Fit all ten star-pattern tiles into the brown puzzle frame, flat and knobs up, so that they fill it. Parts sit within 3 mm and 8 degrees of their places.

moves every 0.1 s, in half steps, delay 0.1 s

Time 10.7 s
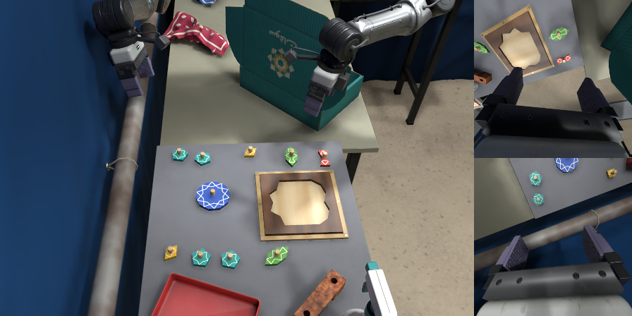C548 R439687471523595478489480403094e438671558 L551696464486599497550510586094e622653516

hold
B504500500
B514500500
B527500500
B540500500
B551500500
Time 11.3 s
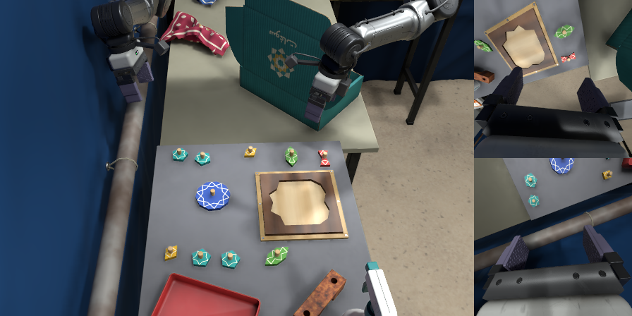C548 R439687464523595478489480403094e439671552 L551696457486599497550510586094e622653510

B559500499
B563500499
B564500500
B561500500
B556501500
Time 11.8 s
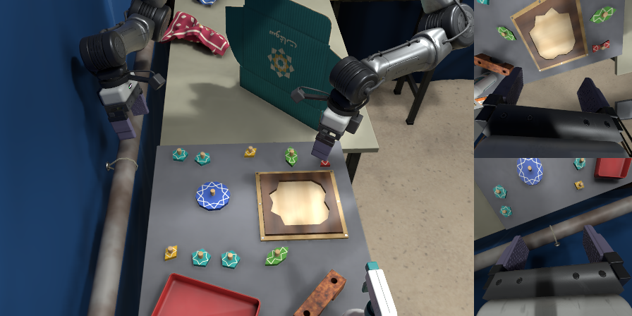C548 R440687432523595478489480403094e440671522 L552696425486599497550510586094e623653480

B548501500
B537500500
B524499499
B510500499
hold
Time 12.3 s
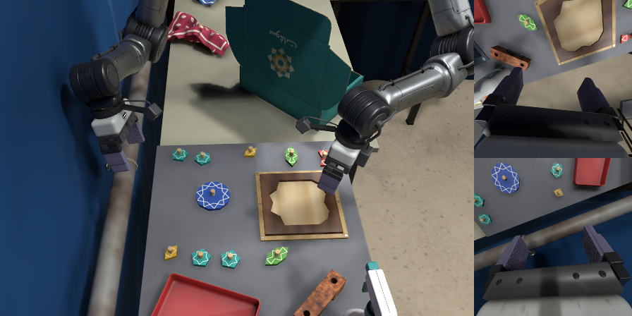C548 R440687411523595478489480403094e440671499 L552695404486599497551510586094e623653456

hold
hold
hold
hold
hold
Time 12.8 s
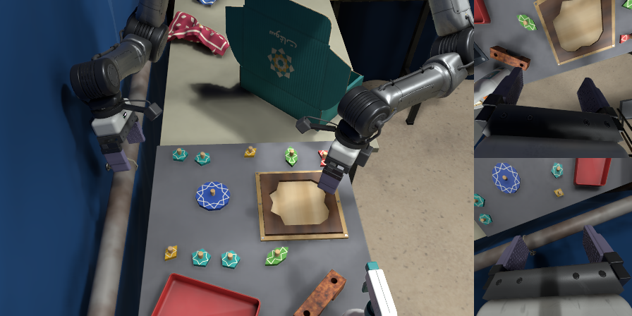C548 R441687412523595478489480403094e440671499 L552696405486599497551510586094e623653456

R507510496501502497460 L508508497502494503460
R515524490501506494460 L518518495504486507460
R531546482502514489460 L527528494505476508460
R540564474503522486460 L528530492508468512460
R547574470503526482460 L528530492509466513460
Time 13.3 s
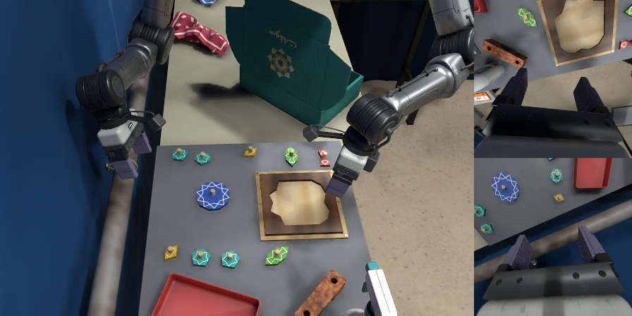C548 R445694409527594477481482404074e444672498 L556700404482598498539509592076e625654459

R549574469502528477462 L527528490507466515461
R547572470501530476500 L525528491505466516500
R545568471499532477500 L523526492505466516500
R545566471498532478500 L523524492505466516500
R543566470498530478500 L521524491503466515500
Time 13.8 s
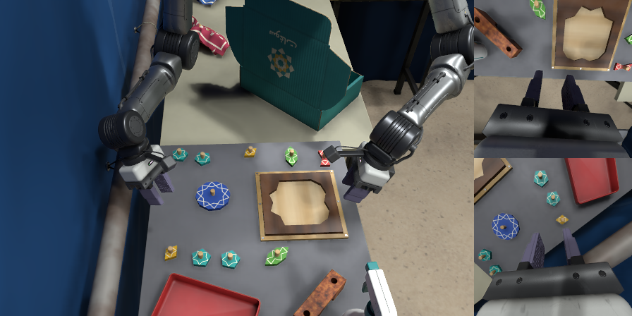C548 R458713401538587469453490413032e461675494 L563707401469595496507506600032e627657466

R544570469495530477500 L521524491501466516500
R546572468493530478500 L522522490501466516500
R547572470494528480500 L524522489499466517500e510508530
R543566467494524483500 L522524490498466516500
R533552477495518489500 L522524490498466516500
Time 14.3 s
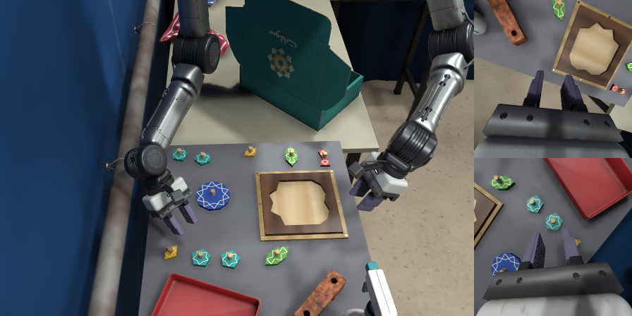C548 R470732392545577454430499428032e474674489 L569713399458589486475504597032e629660475

R520532487497510495500 L522524490496466517500
R508516495499504498500 L524524489494466516500
L526526488494466516500
L529530486494466516500
L531530485494468513500
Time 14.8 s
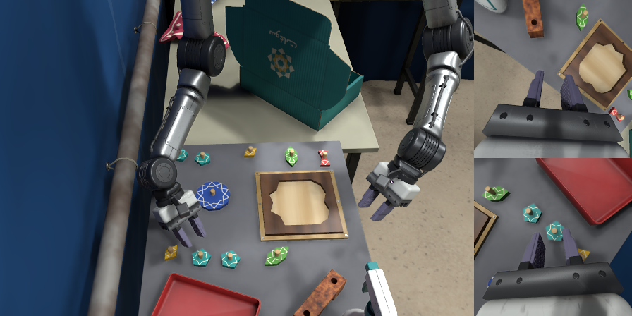C548 R473738389545574450426500433032e477674485 L575719396452583470449502586032e628663483

L528526489495474510500
L522520490495480508500
L514512496495488503500
hold
L500500500500500500500
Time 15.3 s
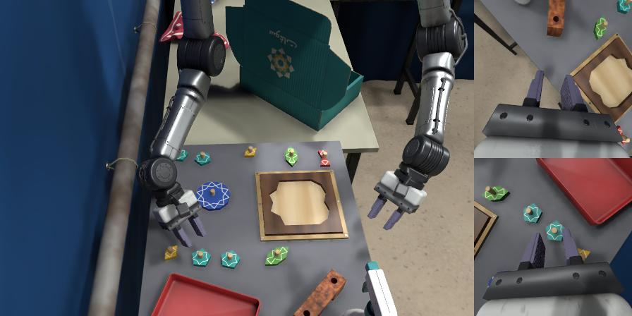C548 R473738389545574450426500433032e477674485 L581725393453577456432500573032e625666488

hold
hold
R504508495500500500490
R510518486
R518532476
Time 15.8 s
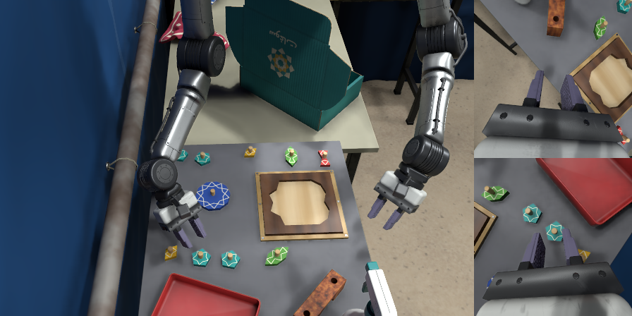C548 R474739389545574450426500433032e477674484 L581725393453577456432500573032e625666488

R523540473
R521534477
R514522484
R505512492
hold
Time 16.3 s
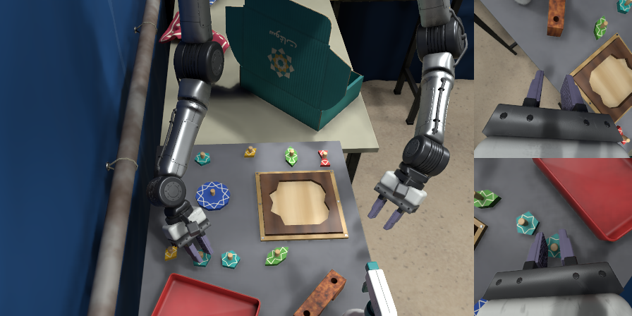C548 R479747383545574450426500433022e476671475 L581725393453577456432500573032e625666488

R500500500
R500500500500500500478
hold
hold
hold
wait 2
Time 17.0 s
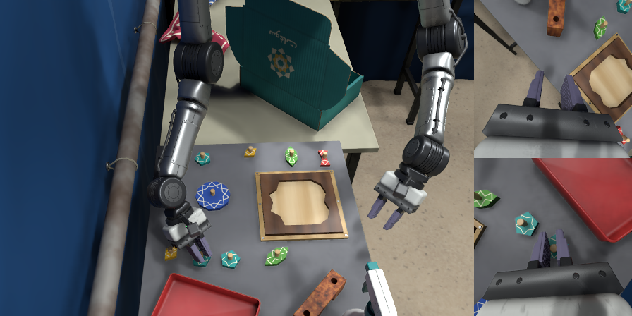C548 R479747383545574450426500433012e476671474 L581725393453577456432500573032e625666488

R500498500
R500488500
R503474501
R506452506
R516436514500498500500
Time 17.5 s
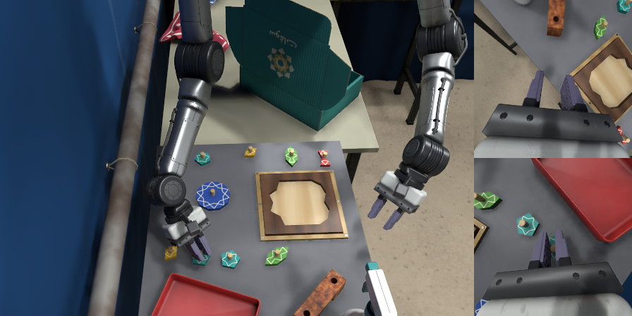C548 R479744383545574450426500433011e477671476 L581725393453577456432500573032e625666488

R534444530500496500500
R555464548500494500500
R570484564500494500500e530506576
R577494572499492498500e515506583
R579498575499492498500e501506583
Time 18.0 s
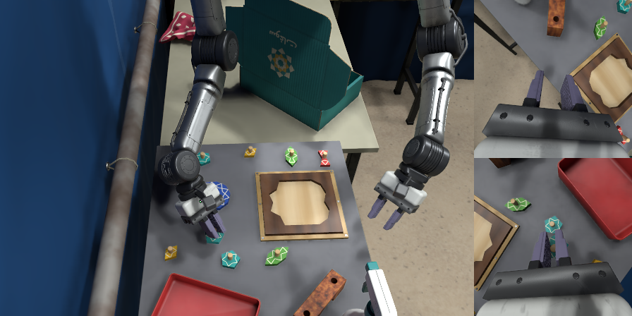C548 R489733392546574452428500431011e486674491 L581725393453577456432500573032e625666488

R583498573499492498500e496504579
R581498574500490500500e500498574
R579500575500490500500e501496568
R581500574500492500500e505492563
R580500572500492500500e502492558
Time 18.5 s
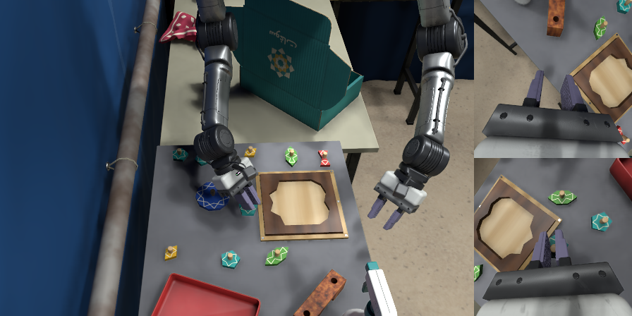C548 R510732412550574455434499425011e487674511 L581725393453577456432500573032e625666488

R574502567e499492550
R562510560499494498500e493494538
R543526541e483500514
R521542522e482504495
R507540507e489506486
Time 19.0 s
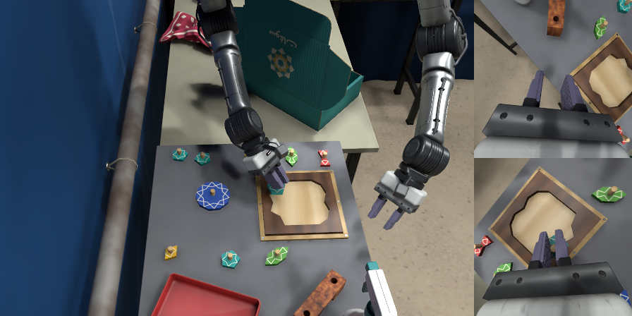C548 R528735429553574458438499422011e486672522 L581725393453577456432500573032e625666488

R503530501
R500516500
hold
hold
R500504500503498501500
